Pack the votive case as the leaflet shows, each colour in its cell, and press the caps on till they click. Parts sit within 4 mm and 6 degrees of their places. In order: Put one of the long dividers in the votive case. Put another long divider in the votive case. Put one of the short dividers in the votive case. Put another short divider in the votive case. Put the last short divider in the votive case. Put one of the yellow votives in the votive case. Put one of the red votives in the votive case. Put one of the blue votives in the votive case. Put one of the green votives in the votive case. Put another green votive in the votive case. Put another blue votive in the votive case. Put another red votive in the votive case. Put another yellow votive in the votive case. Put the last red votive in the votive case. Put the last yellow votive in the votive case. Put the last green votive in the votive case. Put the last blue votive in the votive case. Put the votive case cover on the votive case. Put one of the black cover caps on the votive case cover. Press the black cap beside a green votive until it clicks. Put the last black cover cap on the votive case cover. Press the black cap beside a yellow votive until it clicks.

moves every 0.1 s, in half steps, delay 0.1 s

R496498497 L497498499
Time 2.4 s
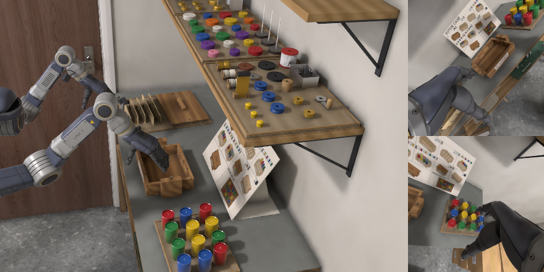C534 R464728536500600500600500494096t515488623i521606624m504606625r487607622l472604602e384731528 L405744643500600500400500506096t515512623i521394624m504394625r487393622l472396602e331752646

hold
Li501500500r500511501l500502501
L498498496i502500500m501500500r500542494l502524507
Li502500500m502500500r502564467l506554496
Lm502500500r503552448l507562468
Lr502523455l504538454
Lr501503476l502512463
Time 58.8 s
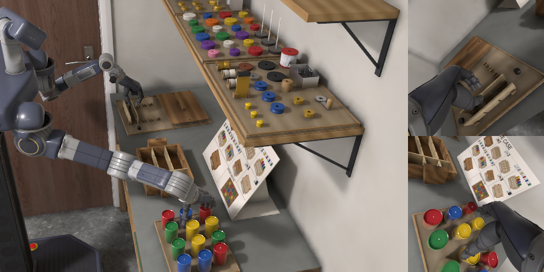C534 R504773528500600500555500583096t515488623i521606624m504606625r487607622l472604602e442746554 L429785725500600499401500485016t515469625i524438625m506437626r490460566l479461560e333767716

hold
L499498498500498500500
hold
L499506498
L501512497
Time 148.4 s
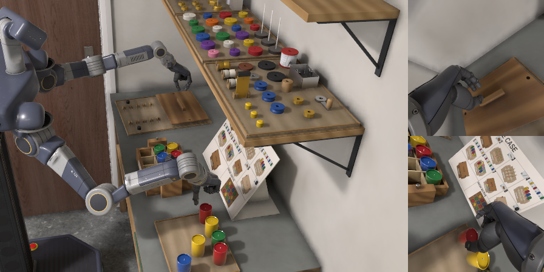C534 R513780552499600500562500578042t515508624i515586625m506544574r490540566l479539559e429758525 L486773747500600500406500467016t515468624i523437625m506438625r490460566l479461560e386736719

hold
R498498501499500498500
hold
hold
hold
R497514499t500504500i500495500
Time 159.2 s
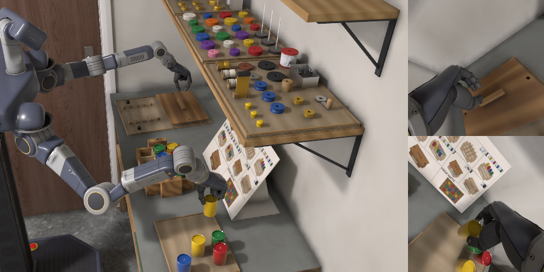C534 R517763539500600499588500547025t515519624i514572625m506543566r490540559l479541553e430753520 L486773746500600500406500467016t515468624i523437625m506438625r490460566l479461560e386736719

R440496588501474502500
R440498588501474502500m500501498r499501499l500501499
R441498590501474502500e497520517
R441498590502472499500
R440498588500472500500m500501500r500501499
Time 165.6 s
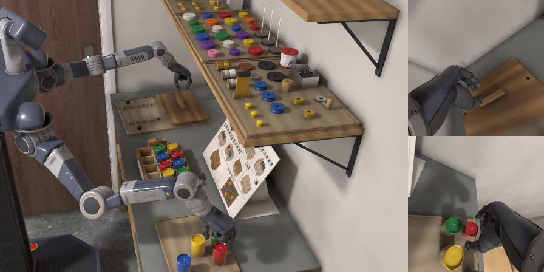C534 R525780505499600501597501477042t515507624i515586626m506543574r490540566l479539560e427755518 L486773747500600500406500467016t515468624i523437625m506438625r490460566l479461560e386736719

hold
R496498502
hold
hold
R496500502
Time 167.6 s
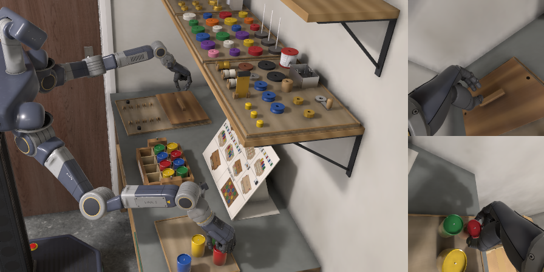C534 R526787504500600500597500476027t515517624i515574626m506543574r490540566l479539560e426757519 L486773747500600500406500467016t515468624i523437625m506438625r490460566l479461560e386736719

Rt500501500i500497499
Rt501507499i501492498m500500499r500500499l500500499
Rt501514498i501486497m500500497r500500497l501500497
Rt502519496i502483496
R498478501t501518497i502483496m500500497r500500497
R498442501t501518497i502482496m500500497r500500497l501500497
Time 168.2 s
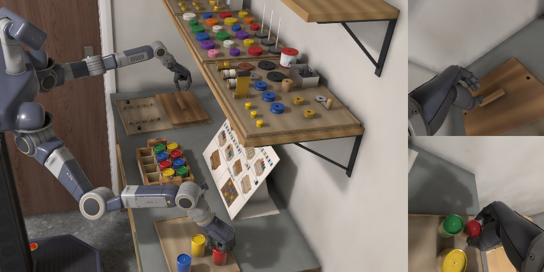C534 R526787504500600500597500476025t515518624i515572625m506543572r490540563l479539557e426757519 L486773747500600500406500467016t515468624i523437625m506438625r490460566l479461560e386736719

R498414501m500500497
R496406502m500500497r500500497
R488418517500496500500t501518496m500500497r500500497l500500498
R474436543500492500500
R461458567500486500500m500500497r500501498l500501498
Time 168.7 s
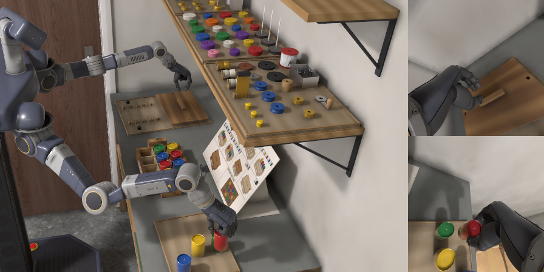C534 R525767506500600500598500478025t515518624i515572625m506543567r491540559l479539554e429750518 L486773746500600500406500467016t515468624i523437625m506438625r490460566l479461560e386736719

R451480583500478500500e486532502
R445494590501472502500
R444500593501472502500m500501498r499501499l500501499
R445500595501472502500
R445500595501470502500
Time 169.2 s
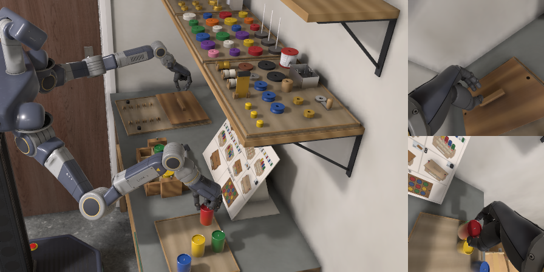C534 R512763529500600500600500499025t515518624i515572625m506544563r490541557l479541552e425760520 L486773747500600500406500467016t515468624i523437625m506438625r490460566l479461560e386736719

R445500595500470500500m500501500r500501499l500501499
R445500595500472500500
R447498594501472502500e497516517
R447498594501472502500e499512516
R446500592503472501500
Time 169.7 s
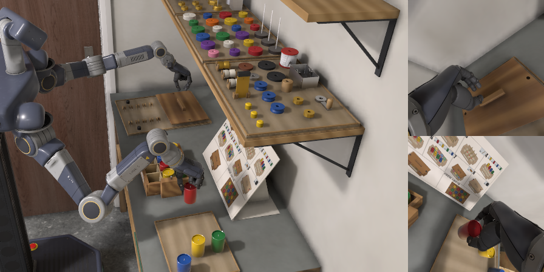C534 R499762553500600499597500523025t515518624i515572625m506545563r490542556l478542551e423766524 L486773747500600500406500467016t515468624i523437625m506438625r490460566l479461560e386736719

R446498592503472501500
R446498592501472502500
R447498594500472500500
R447498594500472500500
R446498592500472500500
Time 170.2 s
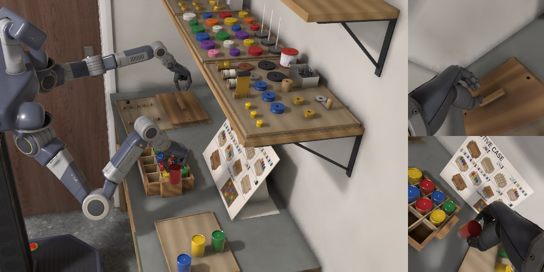C534 R485763578500600500588500548025t515518624i515572625m506545563r490542556l478542551e424769531 L486774747500600500406500467016t515468624i523437625m506438625r490460566l479461560e386736719

R448498591501472502500e514498529
R448498591501472502500e515496531
R448498591502472499500e514496535
R445498590502472499500
R445498590500472500500
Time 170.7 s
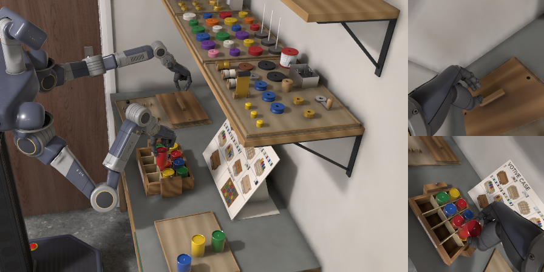C534 R471763604500600500572500569025t515518624i515572625m506545563r490542556l478542551e427769540 L486774747500600500406500467016t515468624i523437625m506438625r490460566l479461560e386736719

R448498591500472500500
R448502591501474502500
R449508588503474501500
R458524571502480499500
R473548542t500518497r500501500
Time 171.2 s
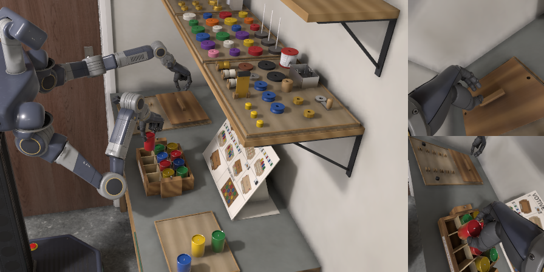C534 R456764629500600500552500585025t515518624i515572625m506545563r490542556l478542551e431767554 L486774747500600500406500467016t515468624i523437625m506438625r490460566l479461560e386736719

R486546518
R495522503
hold
R498498496
hold
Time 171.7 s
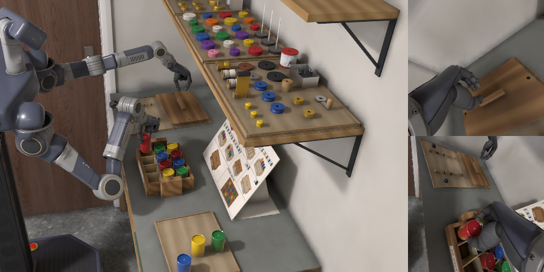C534 R453772635500600500549500587025t514518624i515572625m506545563r490543556l478542551e427772555 L486773747500600500406500467016t515468624i523437625m506438625r490460566l479461560e386736719

R499508498e498500492
R501524497
R501536497
R498540496
R499540498
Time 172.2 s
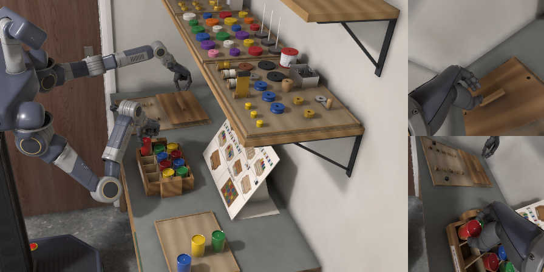C534 R453777635500600500549500587025t514518624i515572625m506545563r490543556l478542551e425774554 L486774747500600500406500467016t515468624i523437625m506438625r490460566l479461560e386736719

R499538498
R499532498
R499520498
R499510498
R498502496
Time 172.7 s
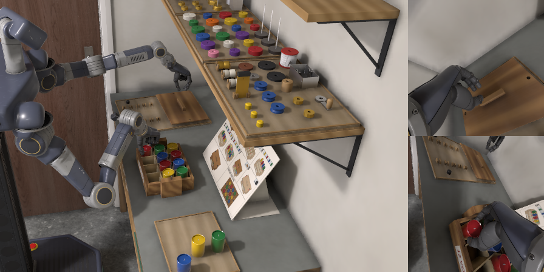C534 R453786635500600500549500587025t514518624i515572625m506545563r490543556l478542551e419779552 L486774747500600500406500467016t515468624i523437625m506438625r490460566l479461560e386736719

hold
hold
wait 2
R499500498500498500500t501514498i502486497
Rt501505499i501495499
R499500498500498500500t500499500i500501500
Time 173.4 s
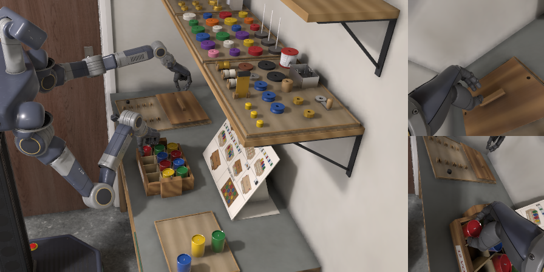C534 R453787635500600500548500588026t514518624i515572625m506545563r490543556l478542551e419779552 L486774747500600500406500467016t515468624i523437625m506438625r490460566l479461560e387736719

R498494496500498500500t500498500i500502500
R499472494500498500500t500497500i500503500
R501448488t500496500i500504500
R511444468500504500500t501490500i500512500m500499505r500499502l500498504
R524456442500512500500t501492500i500510500m500498507r500498506l500499503
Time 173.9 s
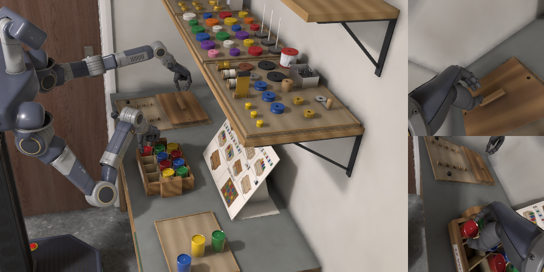C534 R454781634500600500547500588031t514515624i515576626m506545563r490543556l478542551e422776552 L486774747500600500406500467016t515468624i523437625m506438625r490460566l479461560e387736719

R534474417500520500500t501495500m500498508r500499504l501498506e499498461
R540488403500526500500i500501500m500500506r500499503e487508453
R542496398500530500500m500501504r500500502l500500503e479512455
R542500398500530500500l500500502e476512458
R543500400500530500500r500500502l500500502
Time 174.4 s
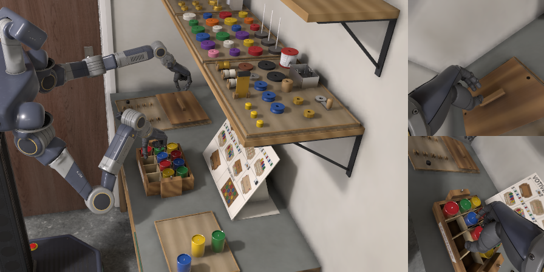C534 R463775613500600500563500577042t515507624i515586626m506543573r490541562l479539557e421777543 L486774747500600500406500467016t515468624i523437625m506438625r490460566l479461560e387736719

R541500401500530500500m500500501r500500502
R541498401500530500500r500500502
R543498400500530500500r500500502
R542500398498530501500
R542500398498530501500r500499501
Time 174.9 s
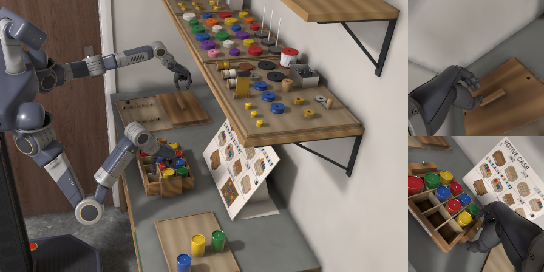C534 R475775586500600501583500556043t515507624i515586626m506544574r490541565l479539559e415779534 L486773747500600500406500467016t515468624i523437625m506438625r490460566l479461560e387736719

R541498401499530498500e493492470
R541498401499530498500e494490469
R543498400500530500500
R543500400500530500500
R541500401499530498500
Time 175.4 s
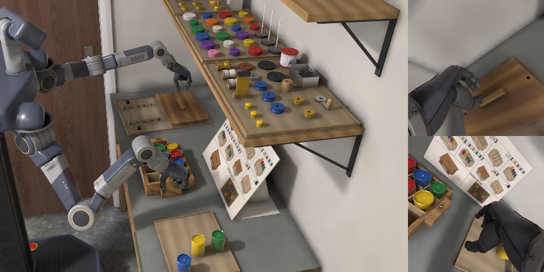C534 R487775558499600501595500531043t515507624i515586626m506544574r490540566l479539559e413777526 L486773747500600500406500467016t515468624i523437625m506438625r490460566l479461560e387736719

R541498401497530499500
R541498401498530501500
R543498400499530498500e510474475
R541500401499530498500
R540506403499530498500
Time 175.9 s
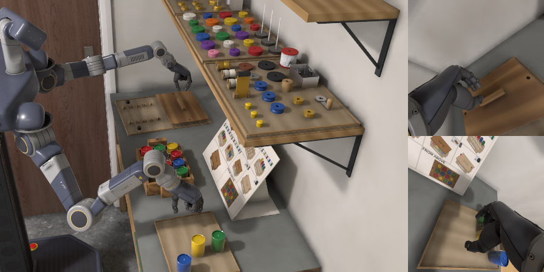C534 R500775531500600500600500503043t515507624i515586626m506544574r490540566l479539559e414772521 L486773747500600500406500467016t515468624i523437625m506438625r490460566l479461560e387736719

R534524417500522500500
R526538434500514500500
R514530465499508498500
R504510489
hold
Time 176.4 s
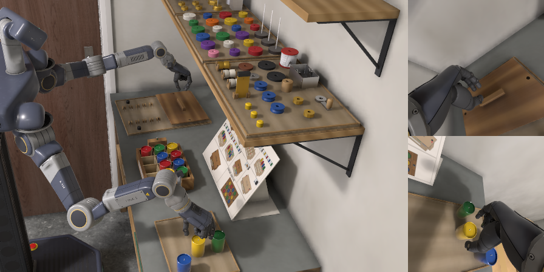C534 R508781512499600501599501485043t515507624i515586626m506544574r490540566l479539559e416769518 L486773746500600500406500467016t515468624i523437625m506438625r490460566l479461560e386736719

hold
hold
R496514502t500504500i500497500
R496528502i500496500
R496528500t500504500
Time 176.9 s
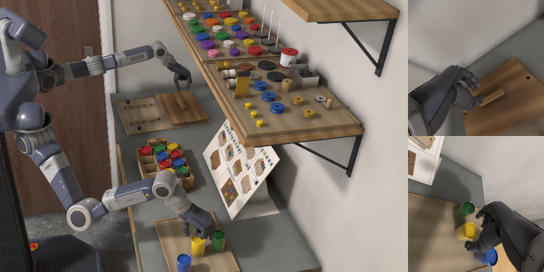C534 R508782512500600500599500485042t515508624i515585626m506544574r490540566l479539559e415770518 L486773747500600500406500467016t515468624i523437625m506438625r490460566l479461560e386736719

R496518500t500504500i500496500
R496510502i500496500
R498502501t500503500i500495500
Rt500504500i500495500
Rt500504500i500494500
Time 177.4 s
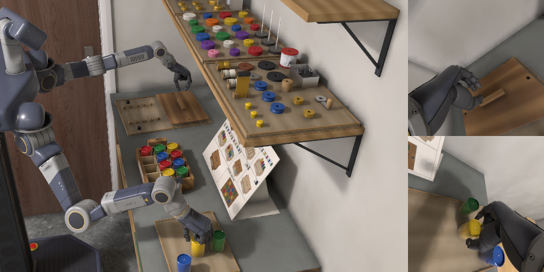C534 R508787512500600500599500485033t515514624i515578626m506544574r490540566l479539559e413772519 L486773747500600500406500467016t515468624i523437625m506438625r490460566l479461560e387736719

Rt500504500i500494500
Rt500504500i500499500
Rt500501500i500498500
Rt501507499i501491498m500500499r500500499
Rt501513498i502484497m500500497r500500497l500500497
R497492499t501517496i502481495l501500497
R497462499t501517497m500500497r500500497
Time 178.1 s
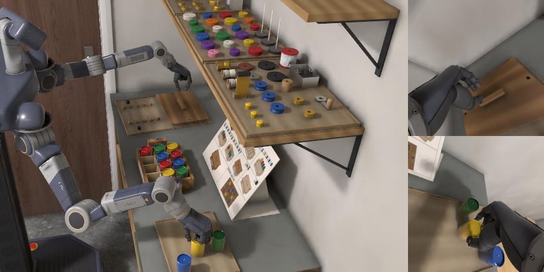C534 R508787512500600500599500485026t515518624i515573625m506544573r490540565l479539559e413772519 L486773747500600500406500467016t515468624i523437625m506438625r490460566l479461560e387736719

R498426501t501518497i502482496m500500497r500500497l501501498
R495410509m500500497l500500498e527458483
R488414521500498500500t501519496m500500497r500500497l500500498
R477430544500490500500m500500497r500500497l500500498
R466448569500482500500
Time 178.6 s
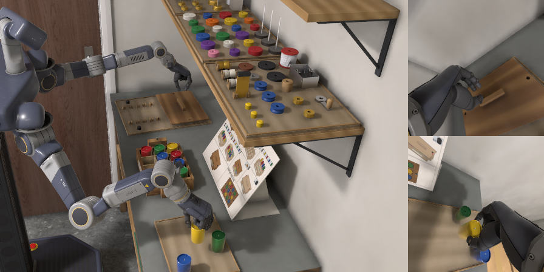C534 R506768515500600500599500486025t515518624i515572626m506544568r491540560l479540554e419764516 L486773747500600500406500467016t515468624i523437625m506438625r490460566l479461560e386736719

R459470586500474500500m500500497r500501498l500501498
R453486593500470500500
R452494596501466502500
R453498597501466502500m500501498r499501499l500501499e499516516
R453500597500466500500e499514516
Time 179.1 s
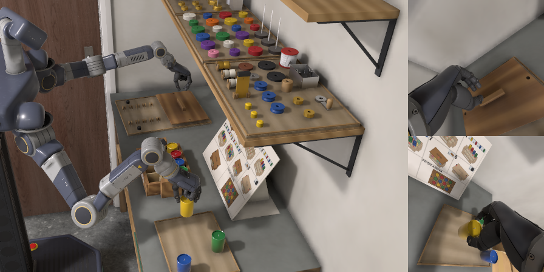C534 R496763537500600500600500509025t515518624i515572626m506544565r491541558l479541552e419767520 L486774747500600500406500467016t515468624i523437625m506438625r490460566l479461560e386736719

R452500596500466500500e500512520
R452498596501466502500r500501499
R453498597501466502500
R453498597501466502500
R452498596503466501500
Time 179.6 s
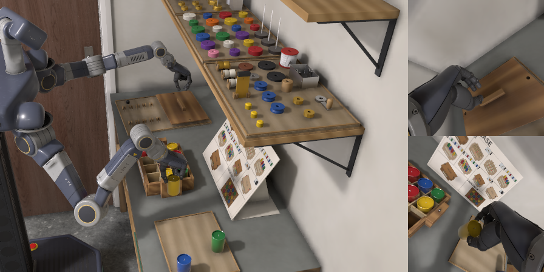C534 R484763563500600499592500540025t515518624i515572626m506545563r490542556l478542551e419771526 L486773747500600500406500467016t515468624i523437625m506438625r490460566l479461560e386736719

R452498596502466499500
R452498596500466500500
R454498595500466500500e518496529
R454498595500466500500e521494530
R454498595503468501500e521494534
